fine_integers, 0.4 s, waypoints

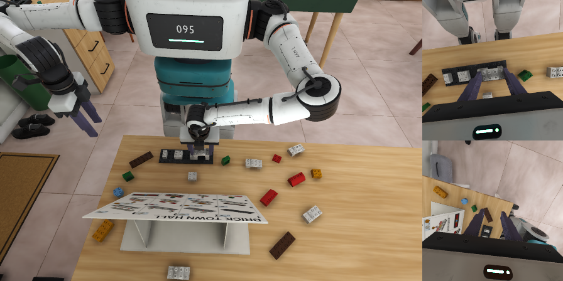R 319 -298 218, 0 0 -100, -99 -17 0, 48. L 287 45 50, -16 -1 -99, -6 100 0, 62. Base. Camera 697 110 741, -56 -4 -83, -8 100 1
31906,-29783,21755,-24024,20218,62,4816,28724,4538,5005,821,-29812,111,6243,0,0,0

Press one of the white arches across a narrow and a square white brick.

31941,-29803,21713,-24027,20219,73,4816,28583,4493,3865,716,-29838,36,5243,-5,-5,-1
